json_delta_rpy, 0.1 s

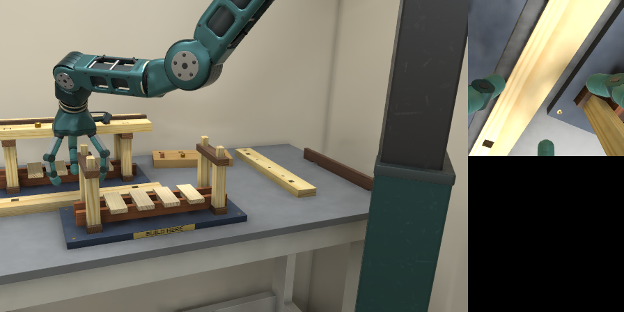R 577 -9 78, -6 7 -100, -70 70 9, 88, tips 0 -52 152, 45 26 153, -45 26 153. Base. Camera -77 783 425, 32 -91 -28, -94 -34 5

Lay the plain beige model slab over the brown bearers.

{"arm": {"position": {"x": 0.2, "y": -0.1, "z": -4.2}, "rotation": {"roll": -0.2, "pitch": -0.1, "yaw": 0.0}, "grip": 0.60}}
